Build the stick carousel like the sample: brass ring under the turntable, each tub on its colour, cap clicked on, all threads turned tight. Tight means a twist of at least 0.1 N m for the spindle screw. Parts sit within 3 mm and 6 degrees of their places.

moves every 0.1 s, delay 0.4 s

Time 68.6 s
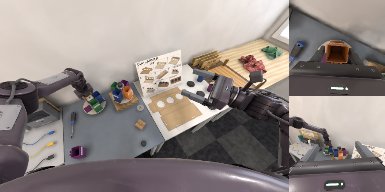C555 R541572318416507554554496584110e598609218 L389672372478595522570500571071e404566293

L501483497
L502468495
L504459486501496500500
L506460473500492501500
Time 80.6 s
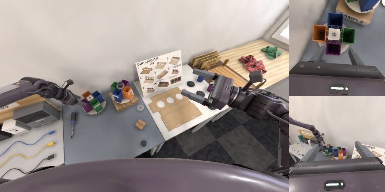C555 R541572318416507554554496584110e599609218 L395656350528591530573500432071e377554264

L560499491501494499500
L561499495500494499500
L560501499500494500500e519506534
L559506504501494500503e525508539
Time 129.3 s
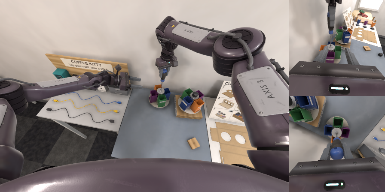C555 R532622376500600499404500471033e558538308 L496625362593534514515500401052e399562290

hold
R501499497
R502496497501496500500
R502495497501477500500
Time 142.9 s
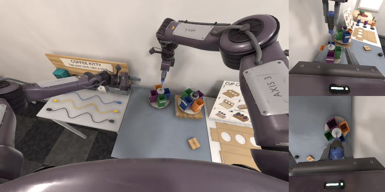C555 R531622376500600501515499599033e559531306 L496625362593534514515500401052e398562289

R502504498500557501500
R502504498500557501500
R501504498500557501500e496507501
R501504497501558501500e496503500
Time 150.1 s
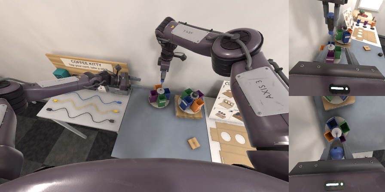C555 R532623376501600499477500403033e557538308 L496625362593534514515500401052e399562290

R501504498501519500500e498502500
R501504499501519500500
R501499498500499500500
hold
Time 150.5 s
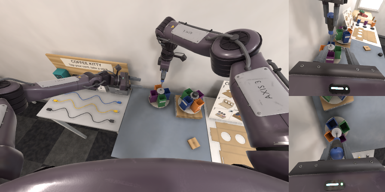C555 R532623376501600499469499405033e557539308 L496625362593534514515500401052e399562290

hold
hold
hold
R502500497501507501500
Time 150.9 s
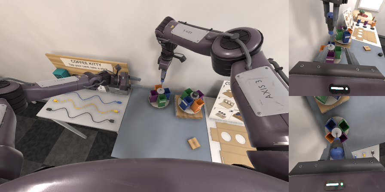C555 R532622376501600499461499408033e557538308 L496625362593534514515500401052e399562290

R502502497502512501500
R502502497501509501500
hold
hold
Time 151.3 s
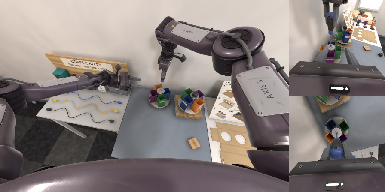C555 R532622376501600499457499410033e558538307 L496625362593534514515500401052e398562289

hold
R501497498
R501491498
R498483496503498503500
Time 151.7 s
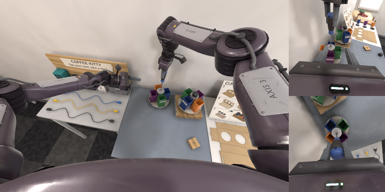C555 R532622376500600500451500413033e559538308 L496625362593534514515500401052e398562290

R493476494505493508500e527483495
R486488487507486515500
R479504484508479521500
R476511485507476525500
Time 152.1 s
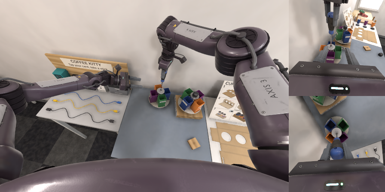C555 R531620375499600501452500412033e563536306 L496625362593534514515499401052e398562288

R475513486505476526500
R474513485503477525500
R476511483502478524500
R482507485500482519500
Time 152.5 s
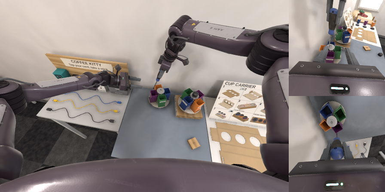C555 R524618372474596508473501404033e579534304 L496625362593534514515500401052e398562290

R488504489499488513500
R494502493500494506500
hold
hold
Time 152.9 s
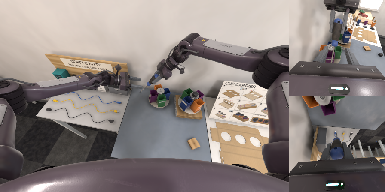C555 R514623365441580497507501400033e590544300 L496625362593534514515500401052e398562289

hold
hold
R500499499
R499499500
R499499500
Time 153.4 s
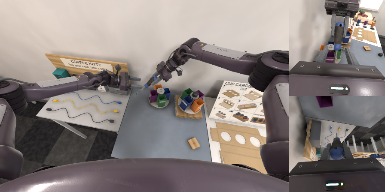C555 R511624364435575491515501401033e589548301 L496625362593534514515500401052e398562289

R500499499
hold
hold
L511503500501501500500
L521507502502501500495
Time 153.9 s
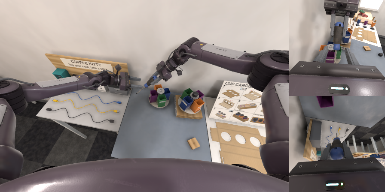C555 R511624364435575491515501401033e588548301 L496625362593534514515500401052e398562289

L525508503
L524507503501500500494
L519505501
L512503500
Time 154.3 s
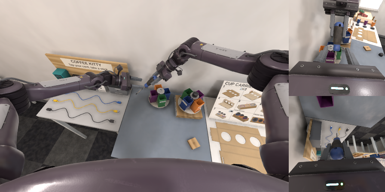C555 R511624364435575491515501401033e589548301 L499626363593534514514501401052e400563290

L505501499
hold
hold
L500499499500500500460
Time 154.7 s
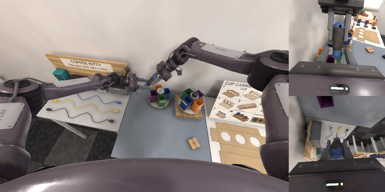C555 R511624364435575491515501401033e588548301 L508629364593534514514502401046e406566294

L500499499500500500460
L500499498500500500460
L500499498500500500460
hold
hold
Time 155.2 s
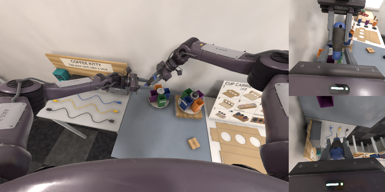C555 R511624364435575491515501401033e588548301 L509630364593534514514502401041e407567294

hold
hold
hold
hold
R500499498500500500525
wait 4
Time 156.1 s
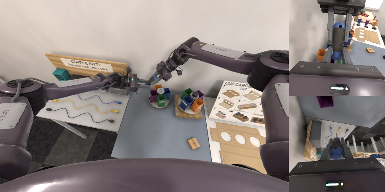C555 R511624364435575491515501401033e588548301 L509630364593534514514502401028e407567294

hold
R505494499
R514483500
R525475498
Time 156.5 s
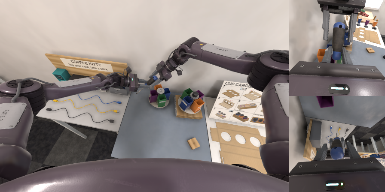C555 R511624364435575491515501401058e588548301 L509630364593534514514502401028e407567294

R535473493500500498500
R542482483500501495500e524482485 L499504499500497502500
R545498470501501492500e530486478 L495513501499492506500
R547511460501501490500e533491473 L489524503497486510500
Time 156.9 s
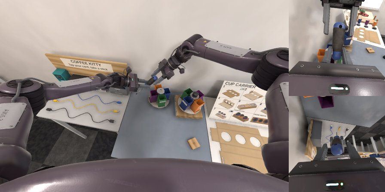C555 R515619364435575491515501401058e590546300 L509630364593534514514502401028e408567294

R546515456501502489500 L485533505496480514500
R545517456501502489500 L482540505494477517500
R543518456501501489500 L481541504492476517500
R540520455501501488500 L480541504490476516500
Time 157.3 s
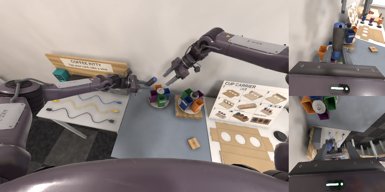C555 R536616353443582494513501401058e607538288 L507636365588542524526501403028e406567293

R537523453500502488500 L479541504489475515500
R532527451500502488500 L479540503488475514500
R526530449501502487500 L480540501486476512500
R520532449501502487500 L480541501485476511500
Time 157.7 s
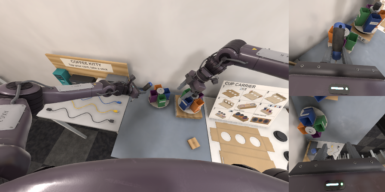C555 R555624334458591497510501401058e620539273 L499654368562565544558501418028e407569294

R515535449500502488500 L481544500485477510500
R509537450500502488500 L485543499488482507500
R504538451500502488500 L490541498492488504500
R501539451500502489500 L494533498496494502500
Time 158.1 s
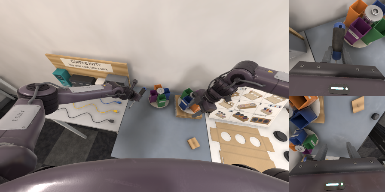C555 R567635315473596499507501400058e626543261 L491670370534581547581500441028e414573296

R499539452501502489500e498517505 L497523498
R498539451501502488503e496522512 L499512499
R498539451500502488500e492527517 L499504499
R498538453500501489500e488529521
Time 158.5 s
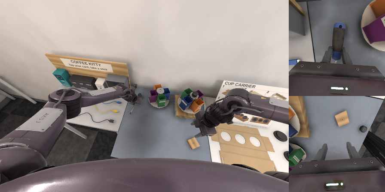C555 R570655291493600500504500400058e629549254 L485691370515591538593500463028e432584297

R499538454500501490500e486532519
R499532461500502491500e487531516
R498522471500501494500
R499512483500500496500 L499500499500500499516
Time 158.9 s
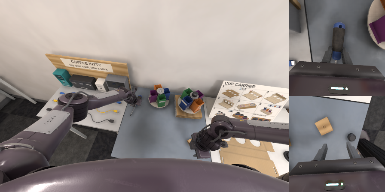C555 R570670273508600500501500400061e627558258 L485694370515591538593500463028e435586297

R500505492
hold
hold
hold
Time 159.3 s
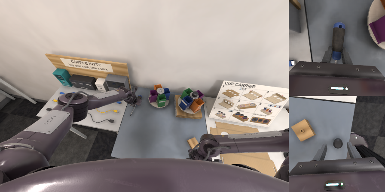C555 R570683258520598500500500400061e621570265 L485694370515591538593500463028e435586297

hold
hold
hold
hold
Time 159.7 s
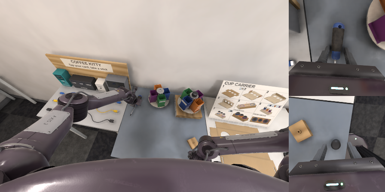C555 R570683257521598500500500400061e620572266 L486694370516591538593500463043e435586297

hold
R498499500
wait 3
R499507501500504500500 L497488498
R499514502500508500500 L497474496
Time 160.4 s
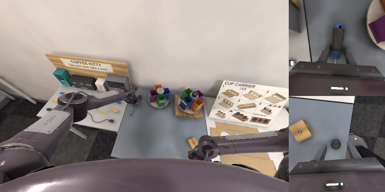C555 R570683258521598500500500400061e620572266 L486694370516591538593499463043e435586297

R499518501500506500500 L500462493
R500519500501503500489 L502457489
R501516498 L506455486501500500500e481477505
R502511499500500500461 L510457484
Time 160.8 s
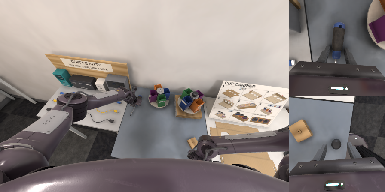C555 R569686258520598499496500400061e619574267 L485691369516591538593500463044e430583298

R500505499 L509467486
R499501499 L506478490
L502490494
L500496498
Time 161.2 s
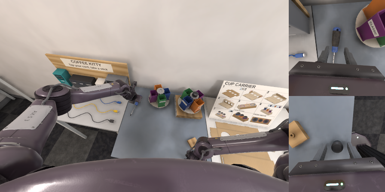C555 R570692258520598498491500400061e618576267 L487675365516591539593500463044e422575299

hold
hold
hold
hold
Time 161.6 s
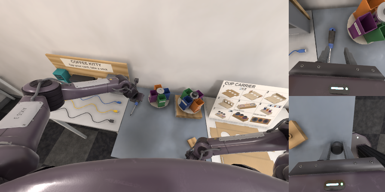C555 R570694258520598498492500400035e617577268 L490665361516591539593500463044e418571299

hold
hold
hold
L498499499
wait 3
R499485501
R498470505500498500500
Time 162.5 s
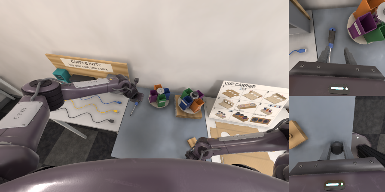C555 R570694258520598498492500400034e617577267 L489664361516591539593500463044e418571299

R494465519500492500500e501486507
R489467534500487499500e494489520 L499500499
R484473549500482499500e487492527 L499500500
R481480557500478499500e484493530
R480483560500477500500e482492529
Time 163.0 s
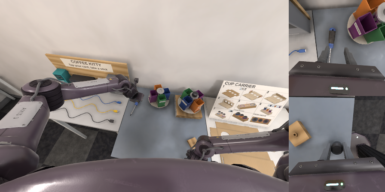C555 R570688259520598498493500400034e619574266 L489664361516591539593500463044e418571299

R480483559500477500500e482490527
R481483559501477500500e481489524
R480483560501477500500e481488523
R480484560501478500500
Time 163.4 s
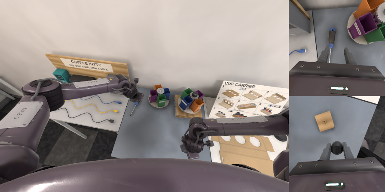C555 R564676279520598504519500402034e615570276 L489665361516591539593500463044e418571299

R479484560501478500500
R479484559500477500500
R480485559500477500500
R480486559501477500500e475487519
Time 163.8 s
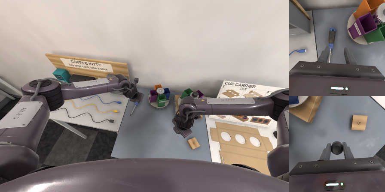C555 R555669306518598510552500415034e607565287 L490664361516591539593500463044e418571299

R480486559501477500500
R480485560501477500500
R479486559500477500500
R480488556500478500500
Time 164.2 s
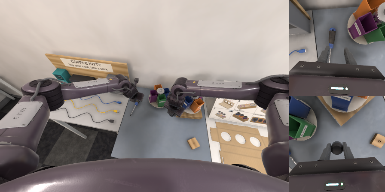C555 R546662333513598515578499437034e598561295 L490665361516591539593500463044e418571299

R483491550501480500500
R488499537501485500500
R492505523501491500500
R497505510501495500500
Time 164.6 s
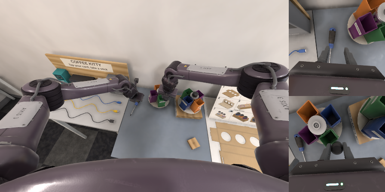C555 R538657359507598519595500468034e584556303 L490665361516591539593500463044e418571299

hold
hold
hold
hold
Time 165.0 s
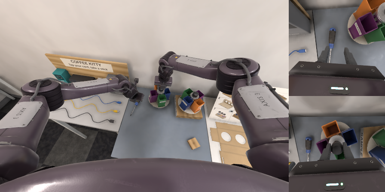C555 R532656377502598520600500490034e569557306 L490665361516591539593500463044e419571298

hold
hold
R501499497
hold
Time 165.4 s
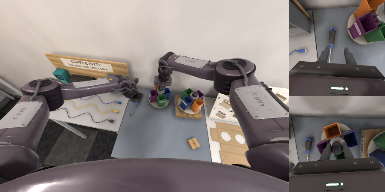C555 R532656378502598521600500492034e568557307 L490664361516591539593500463044e418571298

hold
hold
R500502498
R501505498
R501506498
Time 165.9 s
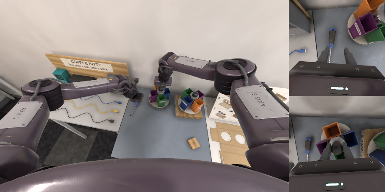C555 R532656378502598521600500492034e569557307 L490664361516591539593500463044e418571298

R500505498
R500504497
R500503497
R500503498
R500505498
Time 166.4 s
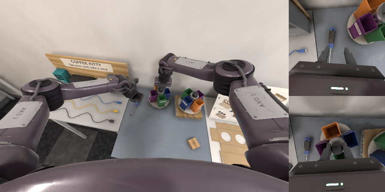C555 R532658378502598521600500492034e568559306 L490665361516591539593500463044e418571298

R500507498
R501508498
R501508498499500500500
hold
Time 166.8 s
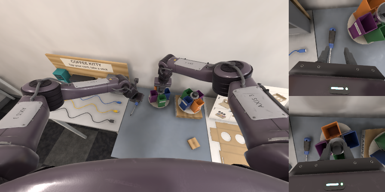C555 R532659378502598521600500492034e568560307 L490664361516591539593500463044e418571299

hold
R501504497
R501500497500500500516
R501499497
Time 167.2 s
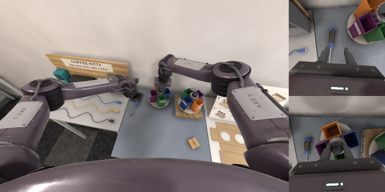C555 R532660379502598521600500492034e567560308 L490665361516591539593500463044e419571300

hold
hold
R500497498
R500490500
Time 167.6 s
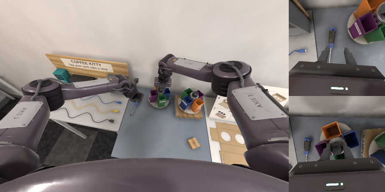C555 R532659378502598520600500492034e568559307 L490665361516591539593500463044e419571299

R500483501
R501481501
R501484500
R501491499
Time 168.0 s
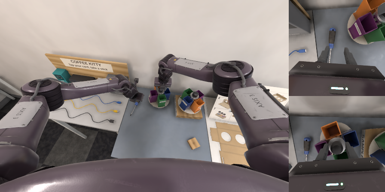C555 R532659377502598520600500492050e568559306 L490664361516591539593500463044e418571298

R500496499
hold
R500499498500500500460
R500499498500500500460
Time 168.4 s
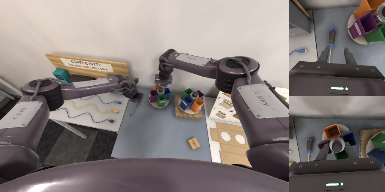C555 R532652378502598520600500492050e570555307 L490664361516591539593500463044e418571298

R500499498500500500460
hold
R501499498500500500465
hold
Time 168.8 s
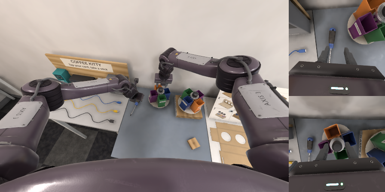C555 R532652378502598520600500492050e569555307 L490664361516591539593500463044e418571298

hold
hold
R500500499
R500503499
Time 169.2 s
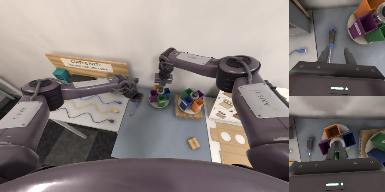C555 R532652378502598520600500492010e569555307 L490664361516591539593500463044e418571298

R500506498
R500506498
R500506498
R500507497
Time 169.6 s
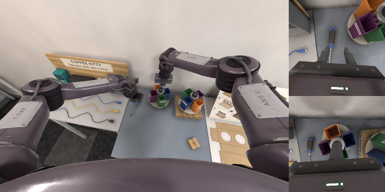C555 R532652379502598520600500492000e569556307 L490664361516591539593500463044e418571298

R500509497
R501512497
R501515497
R501517497
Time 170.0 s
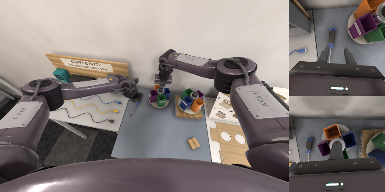C555 R532654379502598520600500492000e568556307 L490664361516591539593500463044e418571299

R500519497
hold
hold
R501504497
